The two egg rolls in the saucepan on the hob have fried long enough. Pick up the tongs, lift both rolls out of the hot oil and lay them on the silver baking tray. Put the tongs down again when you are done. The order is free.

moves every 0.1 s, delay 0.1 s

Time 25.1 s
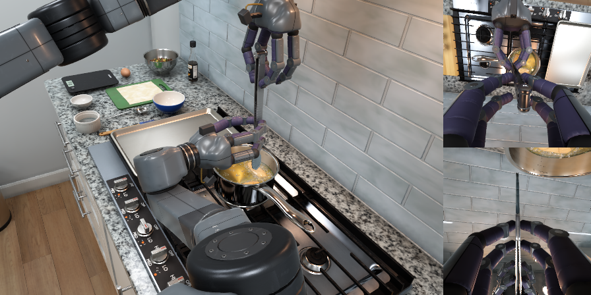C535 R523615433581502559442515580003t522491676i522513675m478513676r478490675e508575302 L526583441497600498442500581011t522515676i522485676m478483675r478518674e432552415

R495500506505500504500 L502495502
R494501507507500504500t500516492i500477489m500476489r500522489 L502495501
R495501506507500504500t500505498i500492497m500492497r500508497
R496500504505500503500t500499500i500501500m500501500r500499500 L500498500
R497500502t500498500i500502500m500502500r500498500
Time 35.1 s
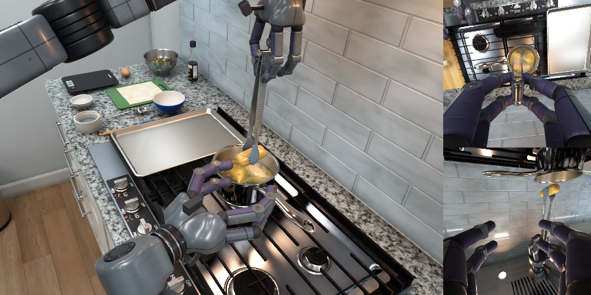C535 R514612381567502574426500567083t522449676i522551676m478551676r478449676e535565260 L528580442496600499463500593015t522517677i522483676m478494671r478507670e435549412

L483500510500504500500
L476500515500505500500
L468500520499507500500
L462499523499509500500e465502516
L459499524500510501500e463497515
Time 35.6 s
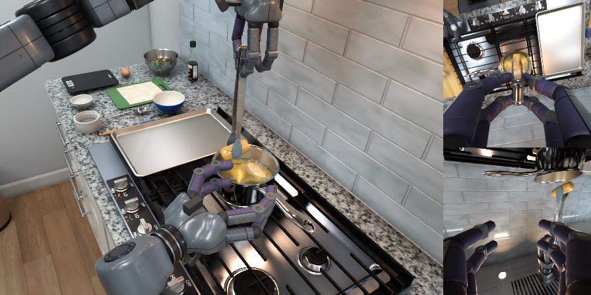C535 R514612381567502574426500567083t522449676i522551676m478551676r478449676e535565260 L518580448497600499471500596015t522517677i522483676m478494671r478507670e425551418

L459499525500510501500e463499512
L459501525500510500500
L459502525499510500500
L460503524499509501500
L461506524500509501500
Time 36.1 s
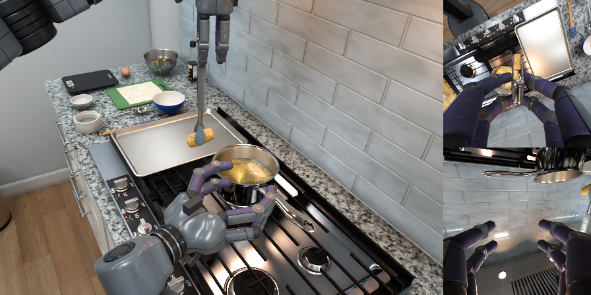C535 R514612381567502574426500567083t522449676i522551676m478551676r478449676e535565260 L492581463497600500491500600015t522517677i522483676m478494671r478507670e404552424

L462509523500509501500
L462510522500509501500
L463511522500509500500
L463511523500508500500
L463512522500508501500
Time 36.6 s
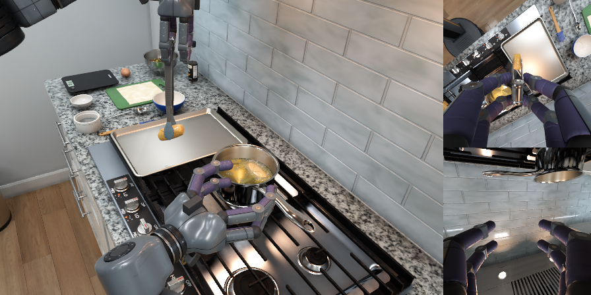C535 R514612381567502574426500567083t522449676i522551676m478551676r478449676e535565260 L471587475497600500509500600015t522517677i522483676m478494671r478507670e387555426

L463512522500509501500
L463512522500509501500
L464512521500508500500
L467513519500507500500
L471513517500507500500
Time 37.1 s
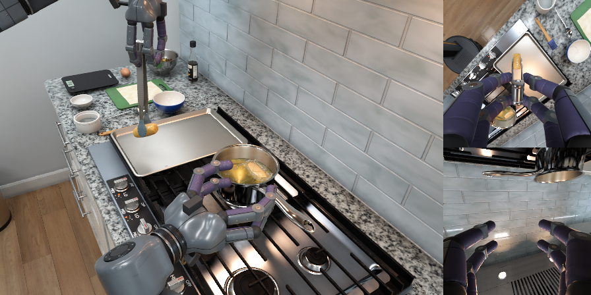C535 R514612381567502574426500567083t522449676i522551676m478551676r478449676e535565260 L450594487497600501525500597015t522517677i522483676m478494671r478507670e373558424

L478515513501505501500
L485516508501503501500
L492517504500502500500
L497517501
L499516500
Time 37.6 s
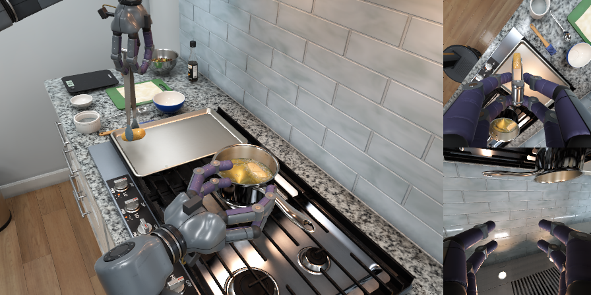C535 R514612381567502574426500567083t522449676i522551676m478551676r478449676e535565260 L441604492497600501532500595015t522517677i522483676m478494671r478507670e365560423

L500512500
L500508500
L500505499
L500502499
hold
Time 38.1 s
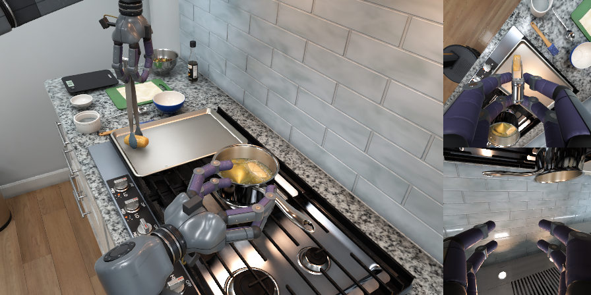C535 R514612381567502574426500567083t522449676i522551676m478551676r478449676e535565260 L440609492496600501532500595015t522517677i522483676m478494671r478507670e364561422

hold
Lt500476490i500535482m500515493r500485493
Lt500482493i500527487m500507497r500493497
Lt500486495i500522490m500502499r500498499
Lt500488496i500518493m500499501r500501501
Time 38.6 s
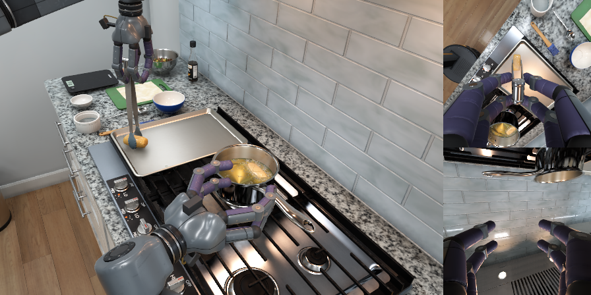C535 R514612381567502574426500567083t522449676i522551676m478551676r478449676e535565260 L440609492497600501532500595016t522518677i522483676m478493671r478508671e364561422

Lt500490497i500516494m500497502r500503502
Lt500491497i500513495m500495502r500505502
Lt500491497i500511496m500495502r500505502
Lt500492497i500510496m500495501r500505501
Li500509497m500496501r500504501
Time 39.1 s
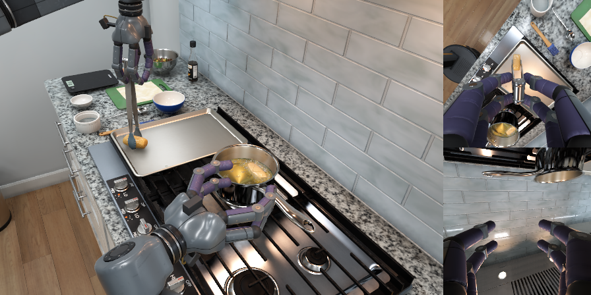C535 R514612381567502574426500567083t522449676i522551676m478551676r478449676e535565260 L440609492497600501532500595017t522519678i522482676m478488673r478513673e364561422

Lt500493498i500509497m500497501r500503501
Li500509497m500498501r500502501
Lr500502501
Li500508497m500498500
hold
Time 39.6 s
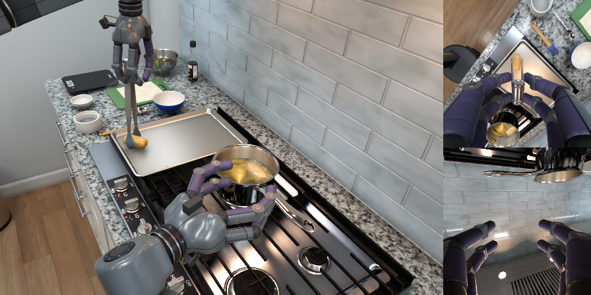C535 R514612381567502574426500567083t522449676i522551676m478551676r478449676e535565260 L440609492496600501532500595019t522519678i522481677m478484675r478517675e364561422

L500499500i500509497m500499500
L500495500
L500490499
L501483498
L504478497500501500500
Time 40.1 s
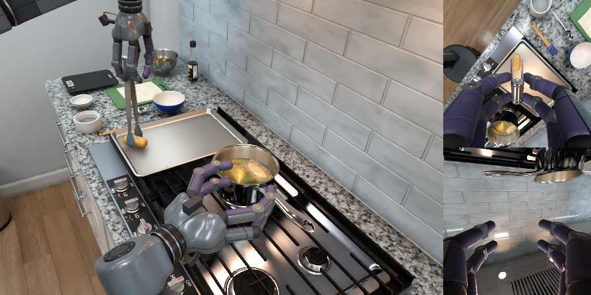C535 R514612381567502574426500567083t522449676i522551676m478551676r478449676e535565260 L440607492497600501532500595020t522519678i522480677m478483675r478518675e364561422

L511475494500503500500
L520474489500505501500
L531478483501507501500e521493504
L539482479501509500500e522492503
L543484476500510500500
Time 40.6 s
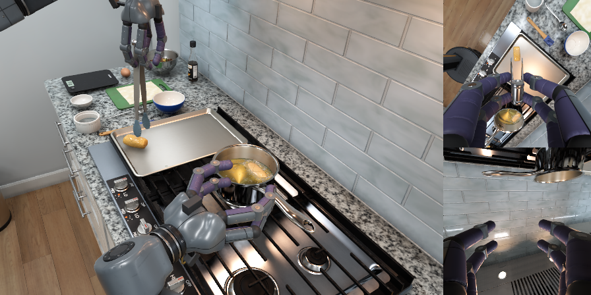C535 R514612381567502574426500567083t522449676i522551676m478551676r478449676e535565260 L452594487497600502540500592020t522519678i522480677m478483675r478518675e371559424

L544484476500510500500
L545485476500510500500
L544485476500510500500
L544485476500510500500
L544485476500510500500
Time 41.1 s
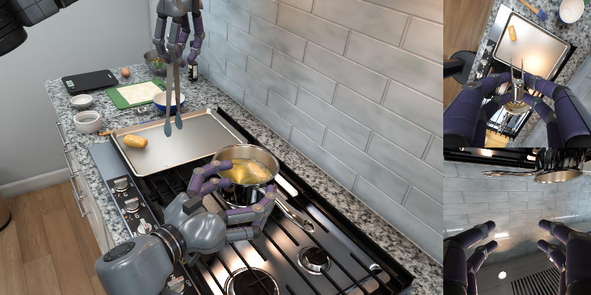C535 R514612381567502574426500567083t522449676i522551676m478551676r478449676e535565260 L477586474497600502557500582020t522519678i522480677m478483675r478518675e388555426

L544487476500510500500
L542490477500510500500
L541493478501510499500
L539496478501509499500
L538498478500509500500
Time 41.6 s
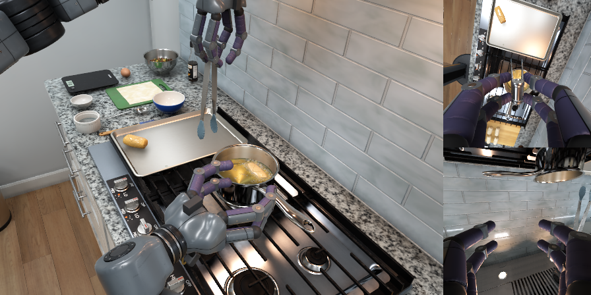C535 R514612381567502574426500567083t522449676i522551676m478551676r478449676e535565260 L501580463497600503572500569020t522519678i522480677m478483675r478518675e409551423

L538499479500509500500
L538499479500509499500
L537499480500509499500
L533500482501508500500
L528500485501507500500
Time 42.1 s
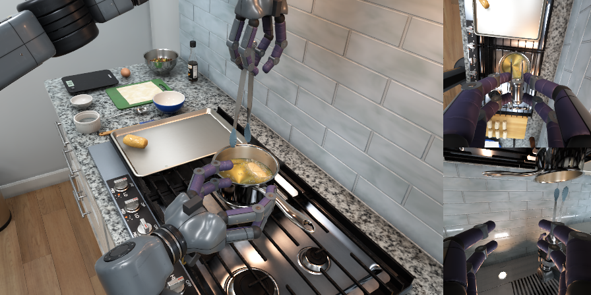C535 R514612381567502574426500567083t522449676i522551676m478551676r478449676e535565260 L522580452498600502583501556020t522519678i522480677m478483675r478518675e427548416

L519499489501505499500
L511498493500503499500
L504499497
hold
L500499500
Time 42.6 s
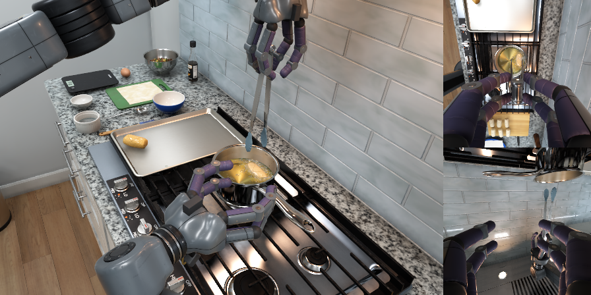C535 R514612381567502574426500567083t522449676i522551676m478551676r478449676e535565260 L530580448498600503586500550020t522519678i522480677m478483675r478518675e436546411

hold
hold
hold
L500503500i500511497m500501500
L501509500501499500500r500499499
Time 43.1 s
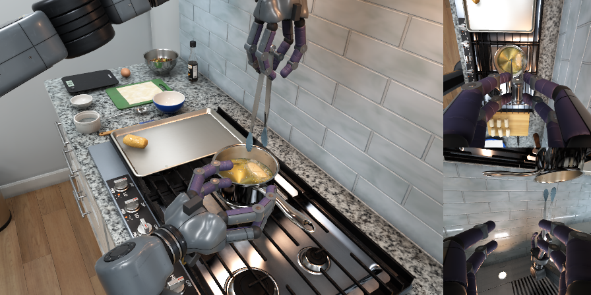C535 R514612381567502574426500567083t522449676i522551676m478551676r478449676e535565260 L530580448498600503586500550020t522519678i522480677m478483675r478518675e436546411

L502517501501497500500
L503524502500496500500
L504530502500497500500
L505531503500498500500
L503529502
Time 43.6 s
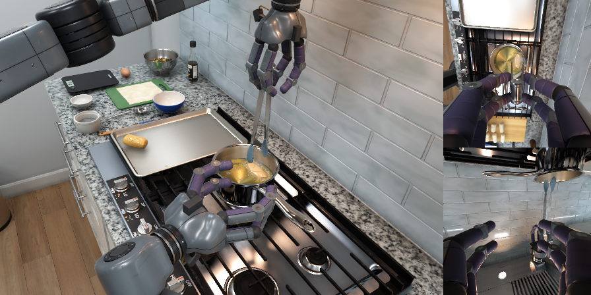C535 R514612381567502574426500567083t522449676i522551676m478551676r478449676e535565260 L532593449498600504584500555019t522519678i522480677m478484675r478517674e436551412

L502525501
L501521500
L500519500
L500514500
L500508500
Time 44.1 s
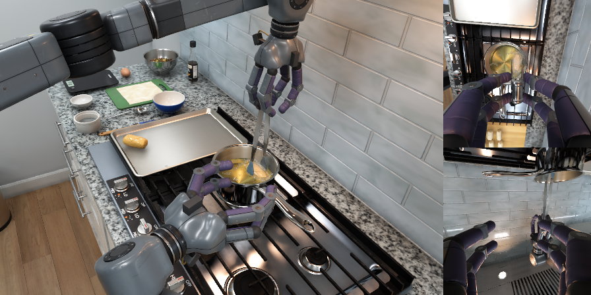C535 R514612381567502574426500567083t522449676i522551676m478551676r478449676e535565260 L533606450498600503583500555019t522519678i522480677m478484675r478517674e436557413

L500503500
hold
L499499499
hold
hold
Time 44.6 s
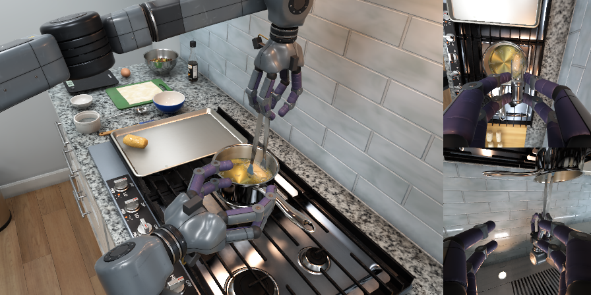C535 R514612381567502574426500567083t522449676i522551676m478551676r478449676e535565260 L533608450498600503584500555019t522519678i522480677m478484675r478517674e435558413

Lt500491496i499515494m500504498r500497499
Lt500483493i499526489m500514494r500487495
Lt500475488i499536481m500524488r500476489
Lt500473487i499539478m500524488r500476488
Lm500519490r500481490
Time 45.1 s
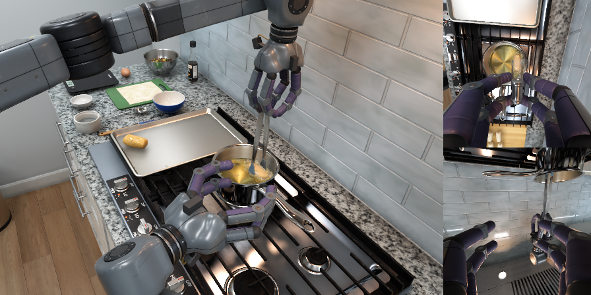C535 R514612381567502574426500567083t522449676i522551676m478551676r478449676e535565260 L533608450498600503583500555016t522518677i522482677m478493670r478508671e435558413

hold
Li499538480m500518491
L500499500
L500496500
L499492499
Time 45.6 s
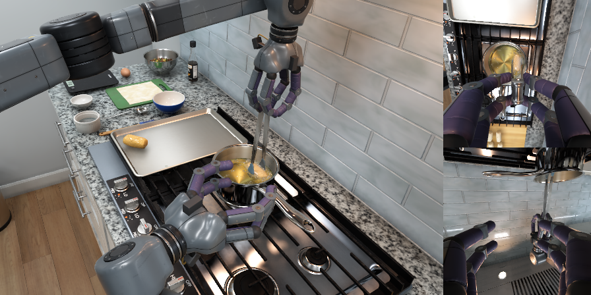C535 R514612381567502574426500567083t522449676i522551676m478551676r478449676e535565260 L533608450498600503583500555016t522517677i522482676m478494670r478507671e435558413

L498484498
L498477498
L498469497
L497463497
L496459496
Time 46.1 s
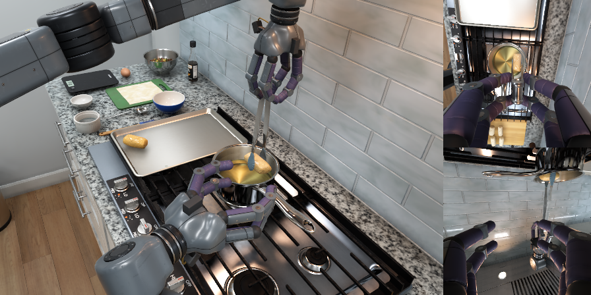C535 R514612381567502574426500567083t522449676i522551676m478551676r478449676e535565260 L532596449498600503583500555016t522517677i522482676m478494670r478507671e435554413

L496460496
L497469498
L499481499
L499491499
hold
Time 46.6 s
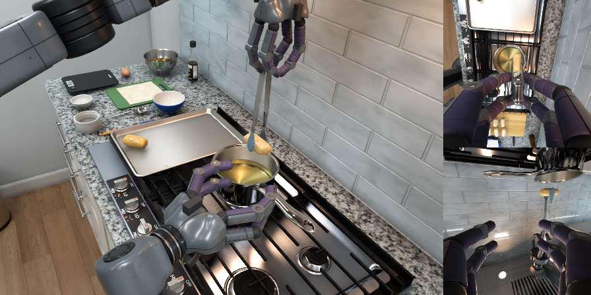C535 R514612380567502574426500567083t522449676i522551676m478551676r478449676e535565260 L530580448498600503583500555016t522517677i522482676m478494670r478507671e437546411

hold
hold
hold
hold
hold
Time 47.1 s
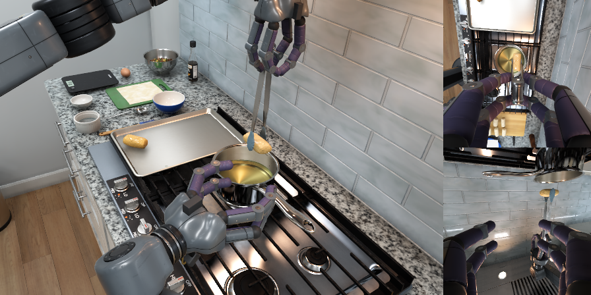C535 R514612381567502574426500567083t522449676i522551676m478551676r478449676e535565260 L530580448498600503583500555016t522517677i522482676m478494670r478507671e437546410

L500499499
hold
hold
hold
hold
